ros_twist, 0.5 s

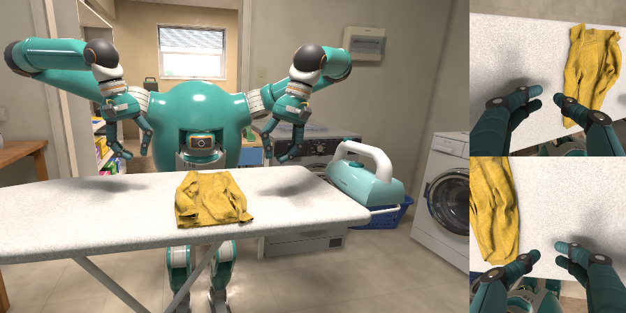R 428 -195 986, 1 23 -97, -6 -97 -23, 20, tips 0 -19 145, 12 18 146, -12 18 146. L 522 148 991, -2 -28 -96, -7 -96 28, 15, tips 0 17 146, 12 -15 146, -12 -16 146. Camera 1115 -94 1165, -94 22 -28, 22 98 2

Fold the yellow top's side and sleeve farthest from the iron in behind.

right_twist: {linear: {x: 0.000, y: 0.000, z: 0.000}, angular: {x: 0.00, y: 0.00, z: 0.00}}
right_gripper: {position: 0.020}
right_thumb: {thumb_x: 0.000, thumb_y: 0.000, thumb_z: 0.000}
right_index: {index_x: 0.000, index_y: 0.000, index_z: 0.000}
right_middle: {middle_x: 0.000, middle_y: 0.000, middle_z: 0.000}
left_twist: {linear: {x: 0.007, y: -0.111, z: -0.006}, angular: {x: -0.03, y: 0.00, z: 0.00}}
left_gripper: {position: 0.018}
left_thumb: {thumb_x: 0.000, thumb_y: 0.002, thumb_z: 0.001}
left_index: {index_x: 0.000, index_y: 0.000, index_z: 0.000}
left_middle: {middle_x: 0.000, middle_y: 0.000, middle_z: 0.000}
